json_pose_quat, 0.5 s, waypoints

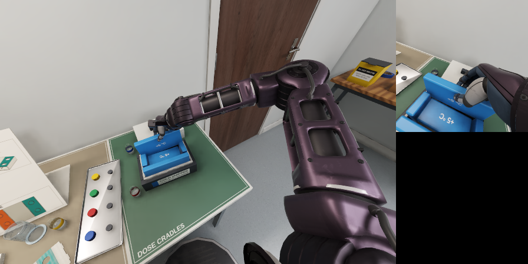R 505 29 160, -5 39 -92, 99 16 1, 14, tips 12 26 104, 19 53 105, 4 52 105, -9 36 47, -18 35 42. Base. Camera 129 -22 550, 66 -18 -73, -26 -96 0
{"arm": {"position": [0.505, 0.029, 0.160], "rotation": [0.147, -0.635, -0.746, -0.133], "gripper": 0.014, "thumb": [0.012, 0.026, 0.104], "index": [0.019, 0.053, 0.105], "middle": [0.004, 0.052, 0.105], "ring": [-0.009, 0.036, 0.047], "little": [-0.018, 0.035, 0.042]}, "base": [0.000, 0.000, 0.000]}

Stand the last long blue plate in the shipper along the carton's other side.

{"arm": {"position": [0.504, 0.035, 0.142], "rotation": [0.148, -0.635, -0.746, -0.136], "gripper": 0.000, "thumb": [0.014, 0.050, 0.094], "index": [0.018, 0.041, 0.101], "middle": [0.004, 0.038, 0.098], "ring": [-0.009, 0.035, 0.047]}}
